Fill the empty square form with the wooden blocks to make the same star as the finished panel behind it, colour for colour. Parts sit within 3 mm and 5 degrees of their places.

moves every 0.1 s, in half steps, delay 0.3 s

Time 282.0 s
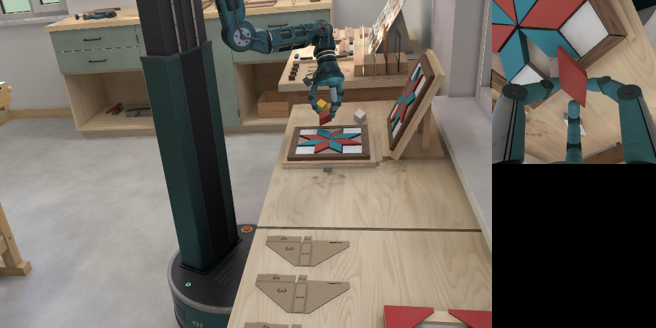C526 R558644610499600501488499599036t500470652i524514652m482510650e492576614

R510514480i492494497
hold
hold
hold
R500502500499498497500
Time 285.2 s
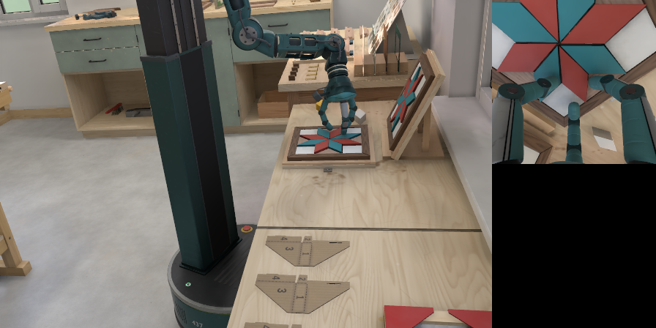C526 R562652599500600498491502600048t500466652i529517653m475514651e497576613

R500478500
R500472500
R500470500
R500480500
hold
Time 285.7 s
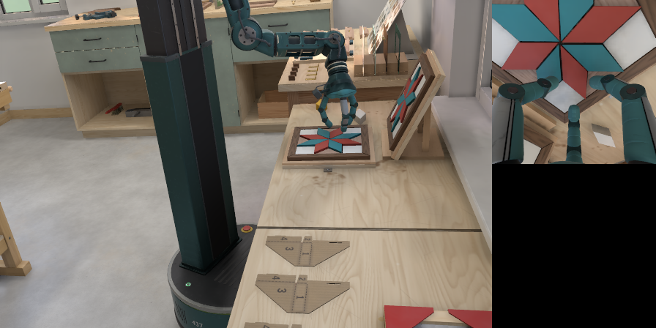C526 R562648599500600498491502600050t500466652i529517653m471517652e496576613

hold
hold
R495490497t500495500i504503499m495503500
R488478492t500489500i509505499m490506500
R474466486t500484500i514508500m486508500
R460454477t500483500i515509500m485509500
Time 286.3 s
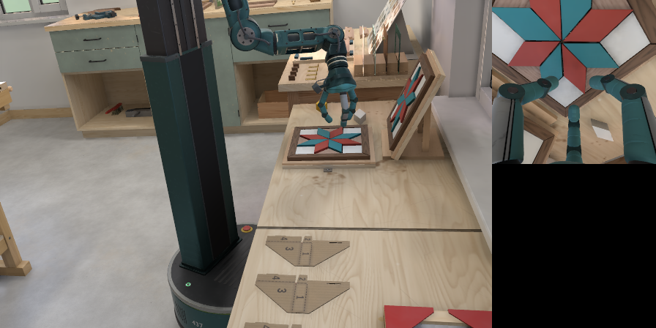C526 R561645599500600498491502600052t500465652i530517653m470517652e495576613

R444446464
R433442457502500501500
R427442455
R425444454
R425448454
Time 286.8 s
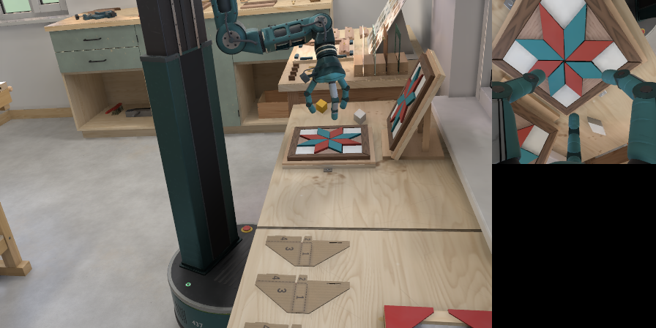C526 R549632592501600499491501600092t500445653i547527652m453527652e481577612

R425452454
R434462458
R444474464501500503500
R460490474
R475500484
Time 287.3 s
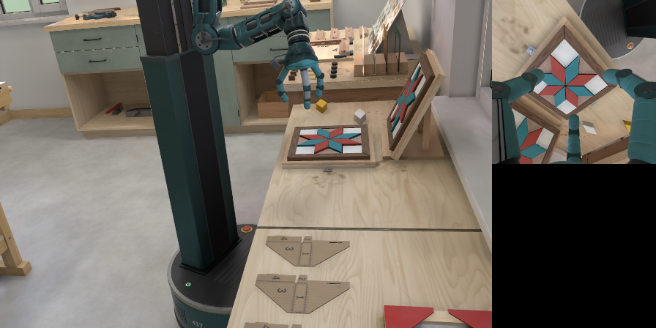C526 R529618580501600500491500600093t500445652i548527652m452527652e466576616

R487504494
R497502498
hold
hold
hold
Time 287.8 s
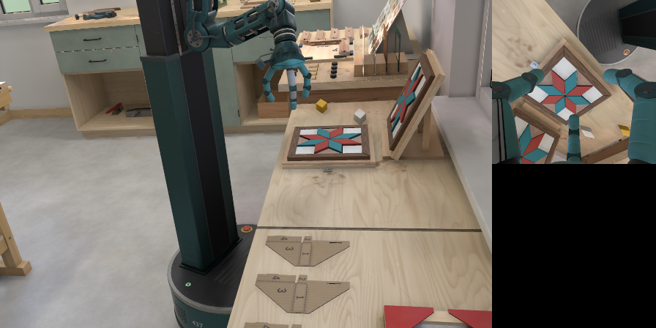C526 R522617576499600500491500600093t500445652i548527652m452527652e463575620

hold
hold
hold
hold
hold
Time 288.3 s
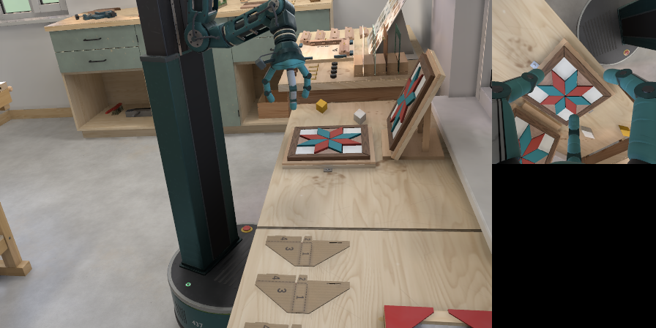C526 R523617576499600500491500600093t500445652i548527652m452527652e463575620

hold
hold
hold
hold
hold
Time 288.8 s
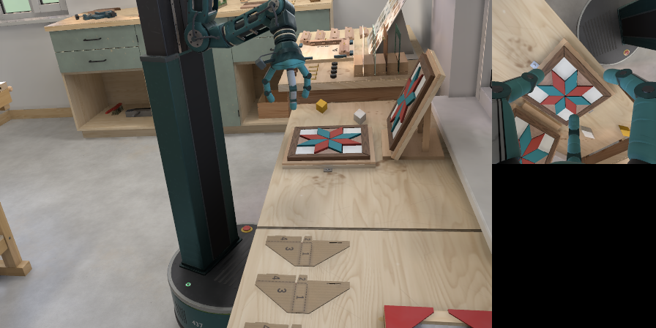C526 R523617576499600500491500600093t500445652i548527652m452527652e463575620

done
